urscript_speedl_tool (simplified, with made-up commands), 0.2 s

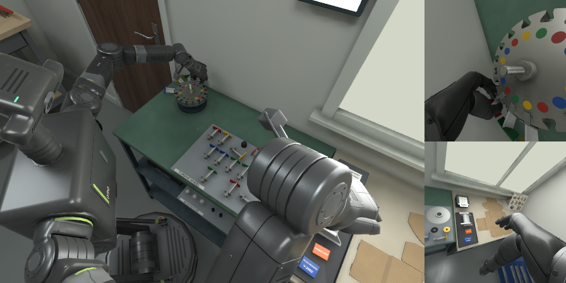R 175 402 142, 0 100 0, 98 0 22, 96, tips 15 -12 123, 21 106 124, 4 106 125, -13 107 122, -28 104 102. L -90 865 1056, -13 86 49, -95 -25 20, 16, tips 15 -32 124, 23 -62 126, 6 -62 125, -10 -41 60, -22 -40 54. Base. Camera 943, -1 80 59, 100 1 0

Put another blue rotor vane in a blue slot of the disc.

right: speedl(in_tool([0.002, 0.000, 0.000, 0.00, 0.00, 0.00]), a=5)
right: rq_move(0)
right: set_thumb([0.000, 0.000, 0.000])
right: set_index([0.000, 0.000, 0.000])
right: set_middle([0.000, 0.000, 0.000])
right: set_ring([0.000, 0.000, 0.000])
right: set_little([0.000, 0.000, 0.000])
left: speedl(in_tool([-0.021, 0.013, -0.039, 0.00, 0.00, 0.00]), a=5)
left: rq_move(214)
left: set_thumb([0.000, 0.000, 0.000])
left: set_index([0.000, 0.000, 0.000])
left: set_middle([0.000, 0.000, 0.000])
left: set_ring([0.000, 0.000, 0.000])
left: set_little([0.002, 0.004, 0.009])
set_base([0.000, 0.000, 0.00])
